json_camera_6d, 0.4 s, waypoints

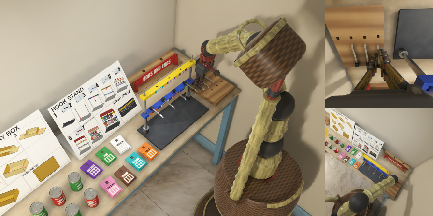R 200 -129 1937, -9 56 82, -69 56 -46, 5. Base. Camera 1481, 1 -63 -78
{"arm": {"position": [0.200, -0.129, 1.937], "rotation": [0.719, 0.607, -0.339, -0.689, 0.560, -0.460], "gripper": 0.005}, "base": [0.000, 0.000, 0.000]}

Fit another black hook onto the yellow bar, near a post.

{"arm": {"position": [0.230, -0.162, 1.831], "rotation": [0.697, 0.667, -0.262, -0.706, 0.577, -0.410], "gripper": 0.000}, "base": [0.000, 0.000, 0.000]}
